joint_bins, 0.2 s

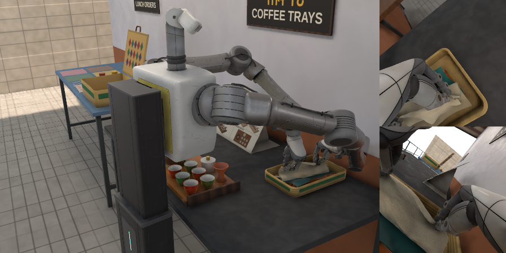R joints 68 37 -109 51 13 51 56, 713 -97 58, 4 41 -91, 6 91 42, 0, tips 17 42 135, 26 55 136, 6 55 136, -11 46 60. L joints 96 16 -118 72 -59 40 145, 542 -72 73, 3 44 -90, 7 89 45, 0, tips 18 -45 134, 27 -56 136, 8 -55 135, -11 -46 60. Torso joints 784. Base. Camera -579 -1065 828, 50 79 -36, 83 -55 -4

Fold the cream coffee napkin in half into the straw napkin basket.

132 132 123 133 122 123 132 0 128 128 128 128 128 128 128 128 128 128 128 128 122 130 133 128 129 122 122 0 128 128 128 128 128 128 128 128 128 128 128 128 128 128 128 128
